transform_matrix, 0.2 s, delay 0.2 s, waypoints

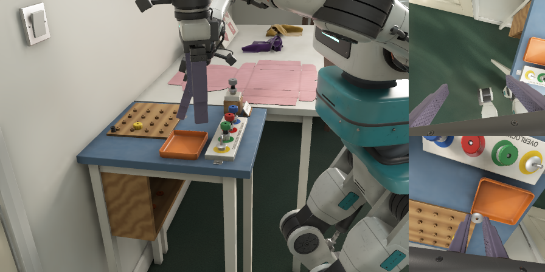R 496 -192 87, 34 -8 -94, 21 98 0, 26. L 481 166 258, 0 0 -100, 0 -100 0, 128. Base. Camera 544 917 561, -9 -89 -45, -99 12 -4
right matrix: -0.916 0.215 0.338 0.496 0.201 0.977 -0.075 -0.192 -0.346 -0.001 -0.938 0.087; gripper: 0.026
left matrix: 1.000 0.000 -0.001 0.481 0.000 -1.000 0.000 0.166 -0.001 0.000 -1.000 0.258; gripper: 0.128
base: 0.000 0.000 0.000

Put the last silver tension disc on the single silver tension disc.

right matrix: -0.915 0.230 0.332 0.435 0.217 0.973 -0.077 -0.114 -0.340 0.002 -0.940 0.097; gripper: 0.021
left matrix: 1.000 0.000 0.000 0.481 0.000 -1.000 0.000 0.166 0.000 0.000 -1.000 0.258
